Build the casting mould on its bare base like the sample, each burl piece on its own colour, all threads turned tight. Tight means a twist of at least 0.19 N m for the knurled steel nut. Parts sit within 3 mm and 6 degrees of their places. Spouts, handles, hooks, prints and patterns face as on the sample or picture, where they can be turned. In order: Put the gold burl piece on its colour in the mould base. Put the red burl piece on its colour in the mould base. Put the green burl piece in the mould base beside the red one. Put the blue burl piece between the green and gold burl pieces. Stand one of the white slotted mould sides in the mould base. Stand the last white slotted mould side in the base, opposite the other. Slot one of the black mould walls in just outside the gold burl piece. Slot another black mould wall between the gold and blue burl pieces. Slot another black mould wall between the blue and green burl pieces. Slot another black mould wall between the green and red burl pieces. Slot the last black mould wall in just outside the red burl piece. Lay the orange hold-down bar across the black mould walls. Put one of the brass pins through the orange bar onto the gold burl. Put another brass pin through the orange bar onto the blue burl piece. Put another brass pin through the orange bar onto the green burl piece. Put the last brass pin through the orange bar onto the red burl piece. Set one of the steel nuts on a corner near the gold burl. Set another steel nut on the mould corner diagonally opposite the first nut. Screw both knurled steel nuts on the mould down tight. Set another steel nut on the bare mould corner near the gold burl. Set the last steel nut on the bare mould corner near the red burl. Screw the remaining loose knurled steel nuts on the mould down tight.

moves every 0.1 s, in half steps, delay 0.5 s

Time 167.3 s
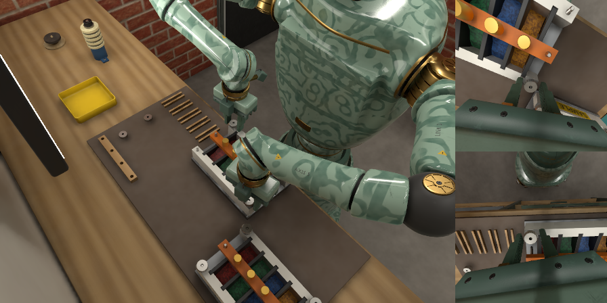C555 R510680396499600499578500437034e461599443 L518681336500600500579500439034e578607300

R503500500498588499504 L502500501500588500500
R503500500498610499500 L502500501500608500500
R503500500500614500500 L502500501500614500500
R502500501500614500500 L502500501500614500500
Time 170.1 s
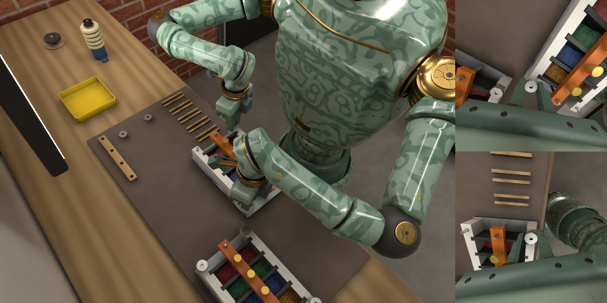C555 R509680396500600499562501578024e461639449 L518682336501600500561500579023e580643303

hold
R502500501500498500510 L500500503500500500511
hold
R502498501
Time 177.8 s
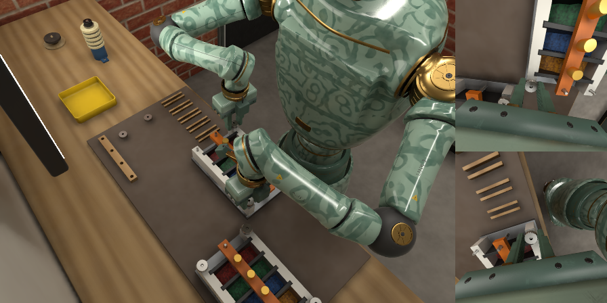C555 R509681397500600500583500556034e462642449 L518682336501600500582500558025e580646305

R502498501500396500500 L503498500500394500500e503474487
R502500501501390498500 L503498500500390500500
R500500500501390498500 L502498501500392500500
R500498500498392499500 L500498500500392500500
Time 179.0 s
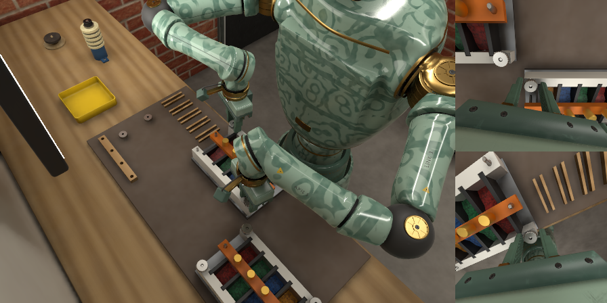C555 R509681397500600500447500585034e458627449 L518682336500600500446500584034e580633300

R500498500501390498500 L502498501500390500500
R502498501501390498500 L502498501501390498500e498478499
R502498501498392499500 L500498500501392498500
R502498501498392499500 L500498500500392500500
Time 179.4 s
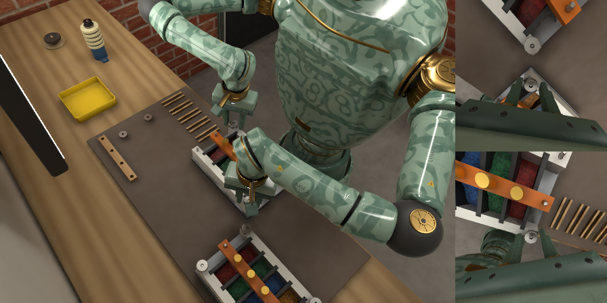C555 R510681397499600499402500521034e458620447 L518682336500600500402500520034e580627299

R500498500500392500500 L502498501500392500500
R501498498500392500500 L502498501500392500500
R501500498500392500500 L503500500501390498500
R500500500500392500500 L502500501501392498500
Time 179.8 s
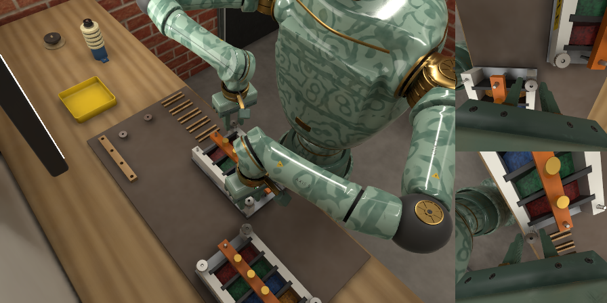C555 R509681397500600500417500444034e458613446 L518682336500600500418500443034e579621299

R502498501500390500500 L500498500500392500500
R502498501500390500500 L500498500500392500500
R502498501500392500500 L502498501500390500500
R500498500500392500500 L502498501500392500500
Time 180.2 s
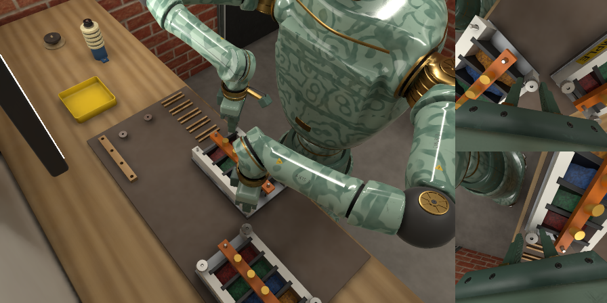C555 R510681396500600499483499402034e459606445 L518682336500600500484500401034e579615299

R500498500500392500500 L502498501500392500500
R500500500500398500500 L500498500500398500500
R502500501502436501500 L500498500500436500500e496490505
R502498501500476500500 L502500501500476500500
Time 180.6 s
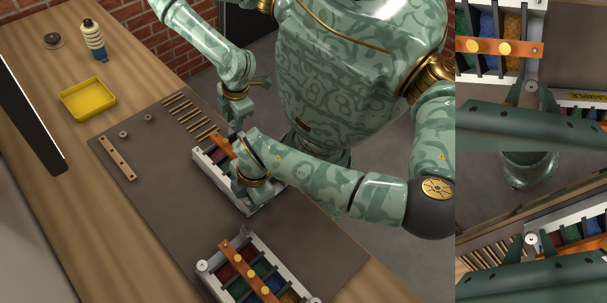C555 R510681396500600499559499420034e460601444 L518682336500600500560500420034e578608300

L503500500
hold
L500498500
hold
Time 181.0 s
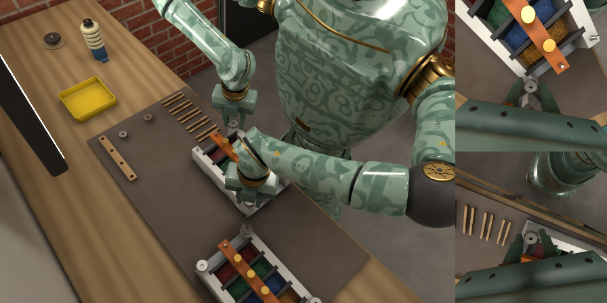C555 R510681396500600499599500485034e462595443 L518681336500600500599500486034e576601302

R500500500502500501484 L500498500500500500484
hold
R503500500500500500500 L502500501
hold
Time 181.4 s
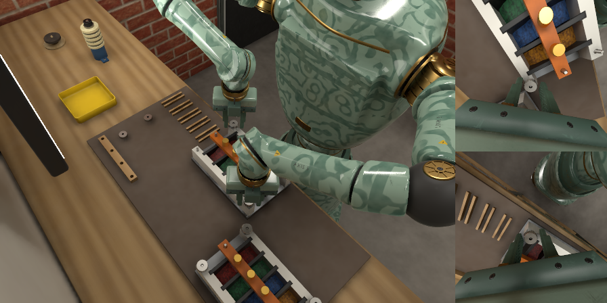C555 R510681397500600499600500495034e462595442 L518681336500600500600500497034e577601302

R502500501500524500493 L502500501500524500494
R502500501500566500504 L502500501500568500500
R502500501500598500500 L502500501500598500500
R502500501500608500500 L502500501500608500500
R502500501499610502500 L502500501500610500500
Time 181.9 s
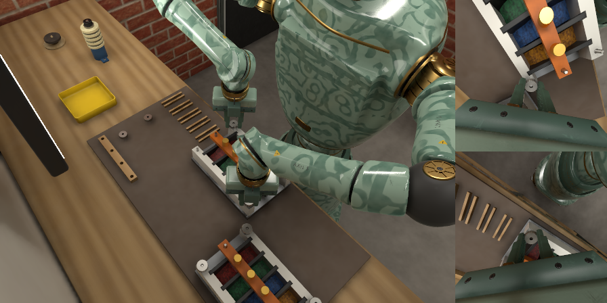C555 R509681396500600500600500495024e462595442 L518681336500600500600500497023e577601302

R502500501499608502500 L502500501500608500500
R502500501500608500500 L502500501500608500500
R502500501500610500500 L502500501500610500500
R502500501500610500500e494522508 L502500501500608500500
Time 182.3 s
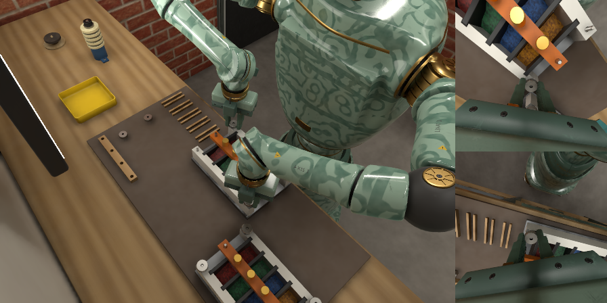C555 R510681396500600500589500455024e461597443 L518681336500600500590500456023e577605301

R500500503500608500500 L500500503502608501500
R500500503500608500500 L500500503502608501500
R500500503500608500500 L500500503500610500500
R500500503500610500500 L500500503500610500500
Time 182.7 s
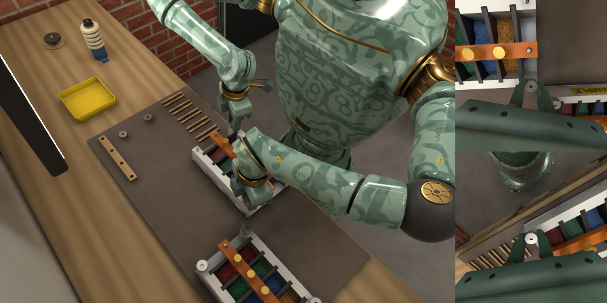C555 R510681396499600500530500405024e460603444 L518681336501600500531500405023e578611299

R500500503500610500500 L500500503500610500500
R502500504500608500500 L500500503502608501500
R502500504500608500500 L500500503502608501500
R502500504500608500500 L500500503502608501500
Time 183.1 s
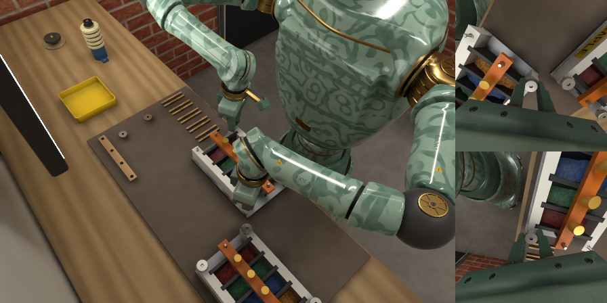C555 R510681396500600500452500412024e459609446 L518682336500600500453500412023e579617299

R502500504500610500500 L500500503500610503500e503536503
R502500504500610500500 L500500503500610503500
R502500504500608500500 L500500503500608503500
R502500504500608500500 L500500503500608503500
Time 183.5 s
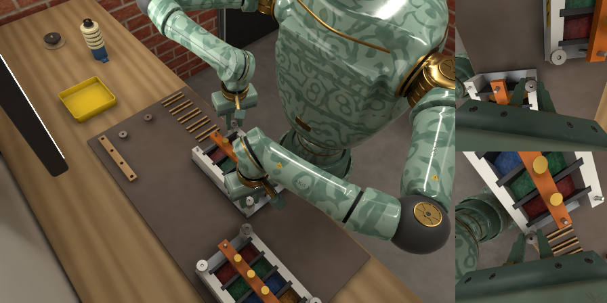C555 R509681396500600500403500474024e458615447 L518682336501600500404501473023e579623299

R502500504500610500500 L500500503502610501500
R502500504501610498500 L500500503500610500500e501536508
R502500504501608498500 L500500503502610501500
R503500503500608500500 L500500503502608501500
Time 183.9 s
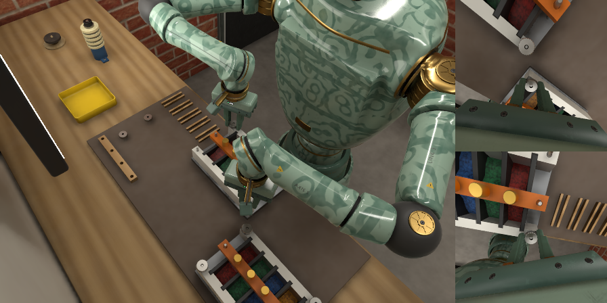C555 R509681396500600499414500552024e458623448 L518682336501600500414501551023e580630300

R503498503500608500500 L500500503500608503500
R503498503500608500500 L500500503502608501500
R503498503500608500500 L500500503502608501500e499538517
R503498503500584500500 L500500503500586500500
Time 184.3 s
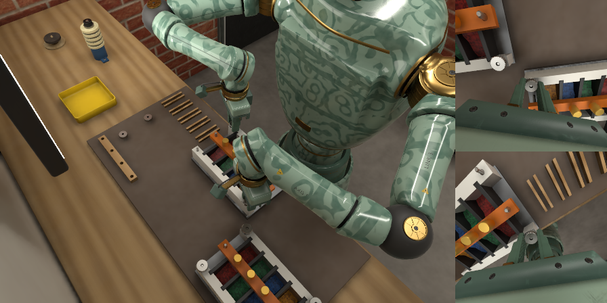C555 R509681396500600499478501598024e459630449 L518682336501600500477501597023e580636301

R503498503500542500500 L500500503500542500500
hold
L500500503502502501500
hold
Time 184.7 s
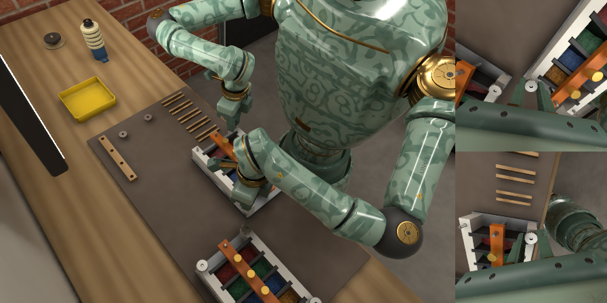C555 R509681396500600499555501584024e460637449 L518682336501600500554500584023e580642303

hold
hold
R503498503500500500510 L500500503500498500511
hold
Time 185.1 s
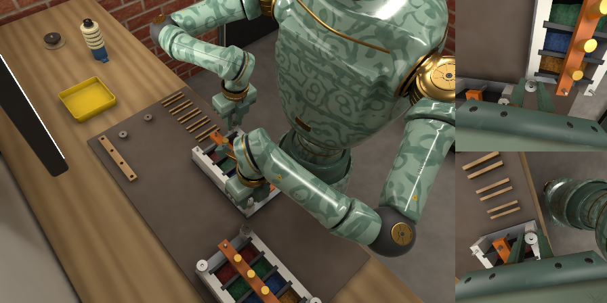C555 R509681397500600499583501556024e461641450 L518682336501600500581500558023e580646305

hold
hold
R500500500500474500500 L500498500500476500500
R500500500500430500500 L500498500500432500500
R500498500501398498500 L500498500500398500500
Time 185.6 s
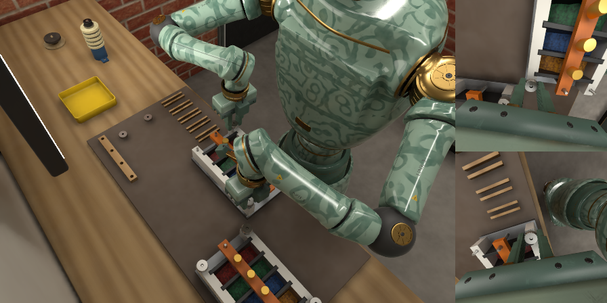C555 R509681397500600500583500556034e461641450 L518682336501600500582500557032e580646305

R500498500501388498500 L503498500500388500500e503470487
R500498500500388500500 L503498500500388500500
R502498501498388499500 L502498501500388500500
R502498501498388499500 L500498500500386500500
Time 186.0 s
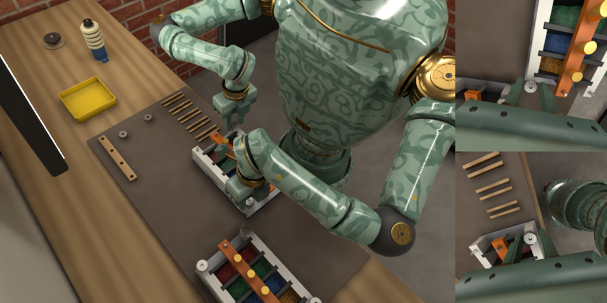C555 R509681397500600499579501562034e461640450 L518682336501600500578500563034e580646305

R502498501500388500500 L500498500500386500500
R501498498500386500500 L500498500500388500500e500474494
R501498498500388500500 L502498501501388498500
R502500501500388500500 L502498501501386498500
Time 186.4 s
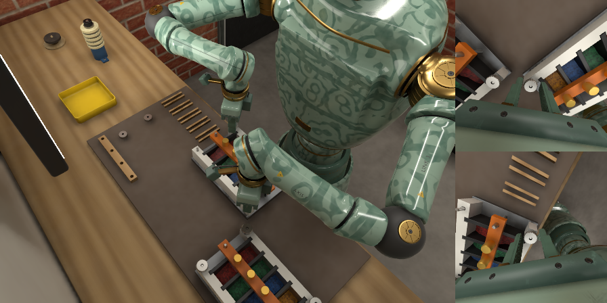C555 R509681397500600500512500599034e459633449 L518682336500600500511500599034e580639302

R502500501500388500500 L502498501500388500500
R500498500500386500500 L500498500500388500500
R500498500500388500500 L500498500500388500500
R502498501500388500500 L503498500500388500500
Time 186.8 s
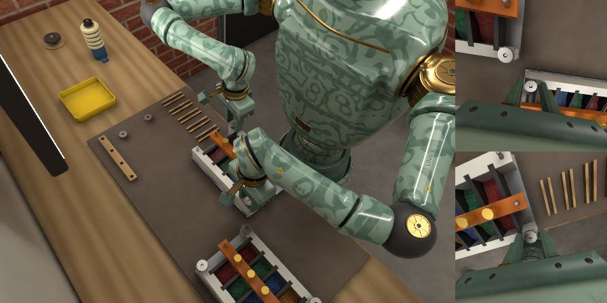C555 R509681396500600499434500575034e458625448 L518682336500600500434500575034e580632300

R502498501500388500500 L502498501501388498500
R500498500501388498500 L502498501501388498500e498476499
R500498500501388498500 L500498500500388500500
R500498500500388500500 L502500501500386500500
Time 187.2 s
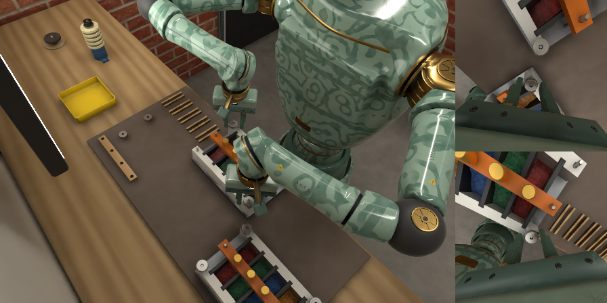C555 R510681396499600499400499502034e458617447 L518682336500600500400500501034e580625299

R502498501500386500500 L502498501500386500500
R502498501500386500500 L502498501501388498500
R501498498500388500500 L500498500501388498500
R501498498500388500500 L500498500500388500500
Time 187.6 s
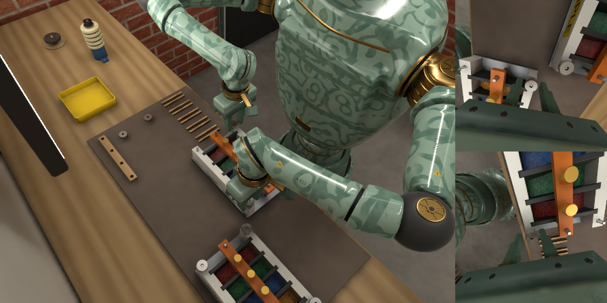C555 R510681396499600500431499427034e458610446 L518682336500600500432500427034e579619299

R502498501500388500500 L501498498500388500500
R502498501500412500500 L503498500500412500500
R500500500500456500500 L502498501500456500500
R500500500
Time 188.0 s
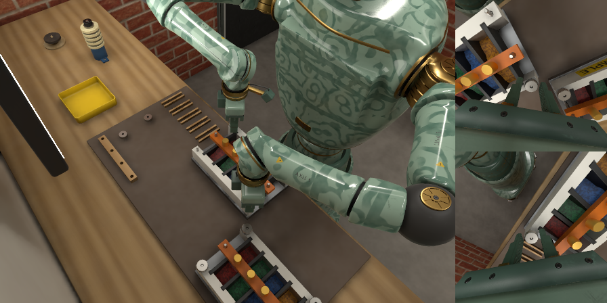C555 R510680396499600499508499400034e460604445 L518682336500600500509500400034e578613299

hold
hold
R502498501500500500479 L500500500500500500479
L500500500
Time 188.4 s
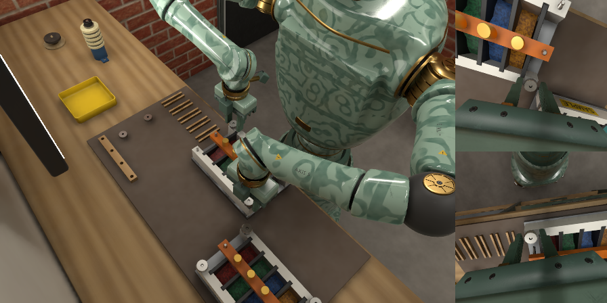C555 R510680396499600499575500434034e461598443 L518681335500600500576500435034e578606300

R500500500
hold
R501500498500524500500 L500500500500524500500
R501500498500566500500 L500500500500566500500
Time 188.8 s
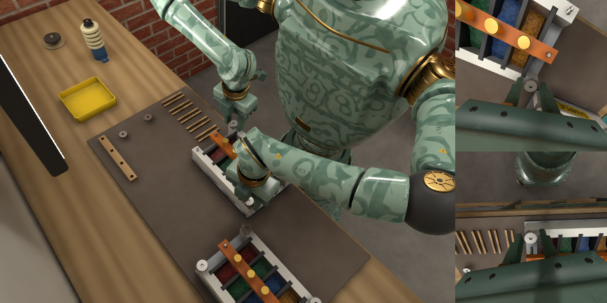C555 R510680396499600499578500438034e461598443 L518681336500600500579500438032e578606300

R501500498500598500500 L500500500500598500500
R500500500500610500500 L500500500500608500500
R500500500500610500500 L500500500499608502500
R500500500500610500500 L500500500499608502500
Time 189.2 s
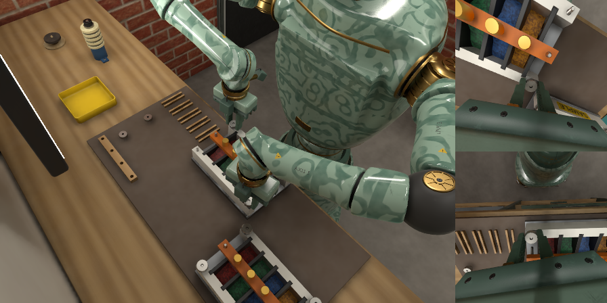C555 R510680397499600499577500436024e461598443 L518681336500600500578500437023e577606300

R499500502500610500500 L500500500500610500500
R499500502500608500500 L500500500500608500500
R499500502500608500500 L499500502499608502500e504536498
R499500502500608500500 L499500502499608502500
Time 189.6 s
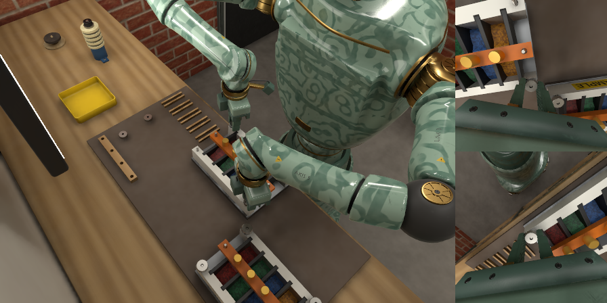C555 R510680396499600499518500402024e460602444 L518681336501600500520500402023e578611299

R500500503500608500500 L499500502502608501500
R499500504500608500500 L499500502502608501500
R499500504500608500500 L499500502499608502500
R499500504500610500500 L499500502499608502500
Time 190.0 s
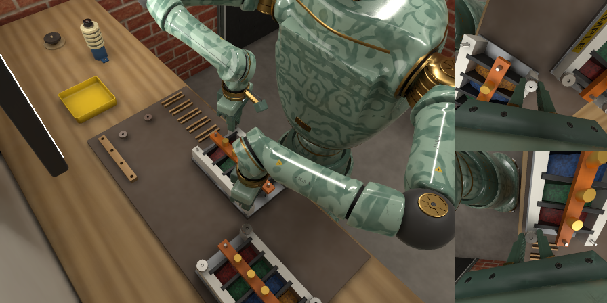C555 R510680396500600500442499418024e459609446 L518682335501600500443500418023e579617299

R499500504500610500500e500526506 L499500502500608503500
R500500506500608500500 L499500502500608503500
R500500506500608500500 L499500502500610503500
R500500506500608500500 L499500502500608503500e502536507
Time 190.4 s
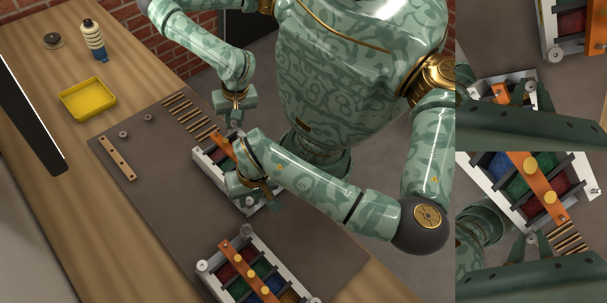C555 R509680396500600499401500484024e458615447 L518682335501600500401501483023e579623299

R500500506501608498500 L499500502500608503500
R502500504501608498500 L499500502500608503500
R502500504500584500500 L499500502502584501500
R502500504500542500500 L499500502500544500500
